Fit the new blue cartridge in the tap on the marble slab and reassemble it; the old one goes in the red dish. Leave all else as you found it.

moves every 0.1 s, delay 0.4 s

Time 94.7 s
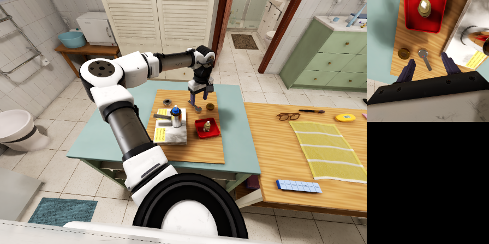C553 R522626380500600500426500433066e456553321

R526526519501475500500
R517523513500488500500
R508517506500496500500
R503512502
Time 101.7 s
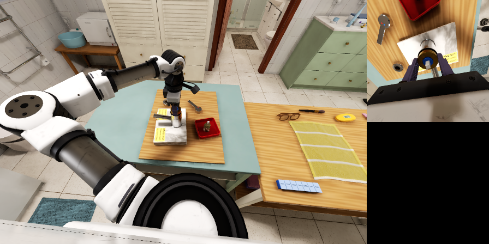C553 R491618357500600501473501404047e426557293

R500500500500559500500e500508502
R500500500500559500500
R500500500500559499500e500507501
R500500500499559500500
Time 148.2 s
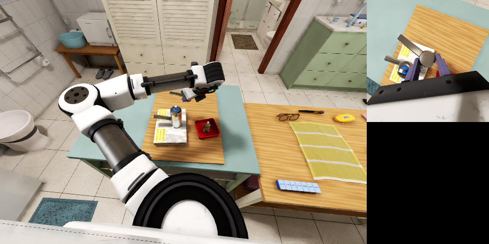C553 R502609368466583545579499561039e437556307

R494507493
R499507498
R500505500
hold
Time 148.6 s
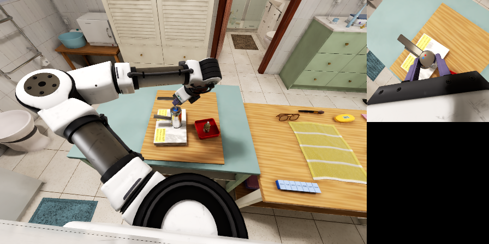C553 R492605357457583537565500576039e434548300

R500501500
R500500500
hold
hold
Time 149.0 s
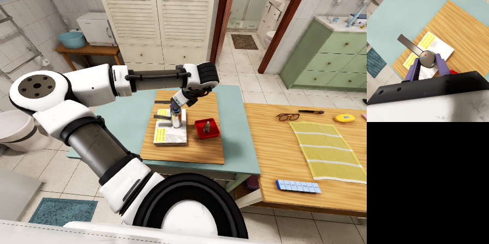C553 R491607356457583536564500577039e434549300

R500503500
R500505500500499500500
R500506500
R500504500
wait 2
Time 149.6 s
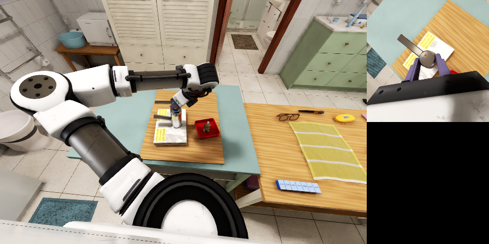C553 R491608356457583536564500577039e434549300

hold
R500504500
R500508500
R500510500
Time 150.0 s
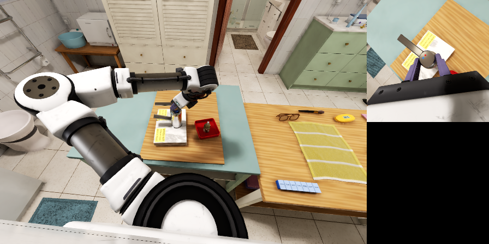C553 R491610356457583536563500577039e434550301

R500509500
R500509499499500499500
R500512499
R500515499498500498500
R500517499497500498500
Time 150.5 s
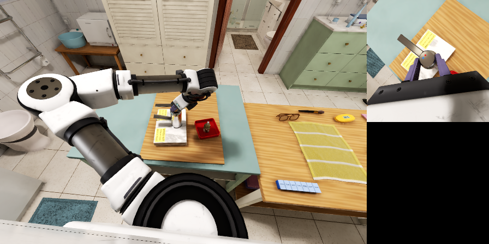C553 R491613357457583536563500577039e434552301

R500517499
hold
R500515500
hold
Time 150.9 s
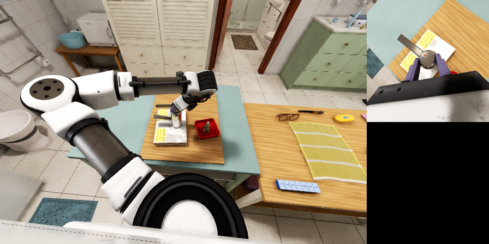C553 R491614357457582537563499578040e434553302

hold
hold
R500514499
R500515499
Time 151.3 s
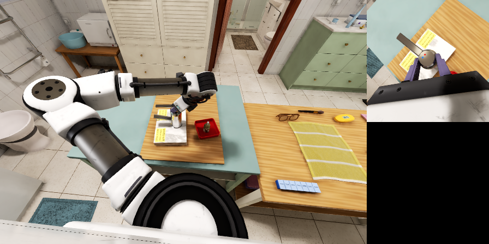C553 R491615357456582536563499578039e434553303

R500516499497501497500
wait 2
R500511500498501499500
R500507500499501500500
R499504500
R499501500
R499499500
R500498500
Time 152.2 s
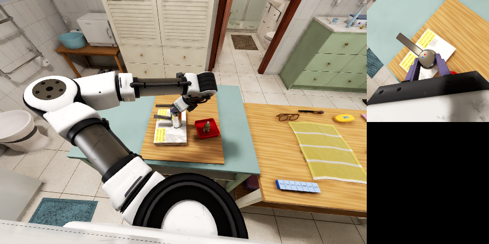C553 R491614357456582536563499578039e434553302

R500497500
hold
hold
R499499500500501501519
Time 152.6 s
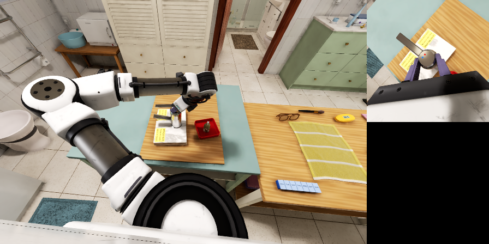C553 R491614356457583536563499578039e434553302

R499500500
hold
hold
hold
hold
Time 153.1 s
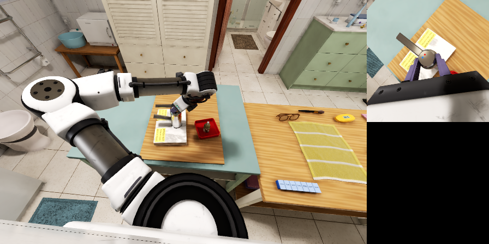C553 R491614356457583536563499578039e434553302

hold
hold
R501490500e500491497
R501479500
R502466498
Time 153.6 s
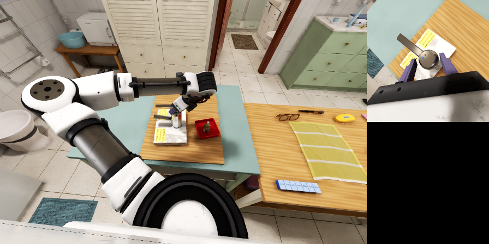C553 R491614356456583536563500577058e434553302

R504459496
R511457491
R518461486e511479501
R521470483e513481504
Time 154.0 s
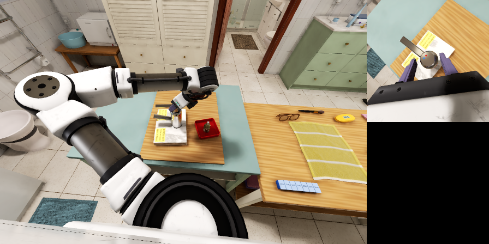C553 R491607356456583536564500577058e434548300

R520479483e513485505
R516488487
R511493491
R505496495
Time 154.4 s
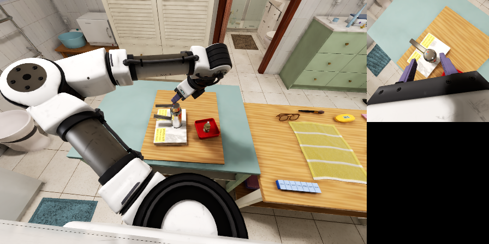C553 R498591351457583536564500577058e438540300

hold
hold
R500501501
hold
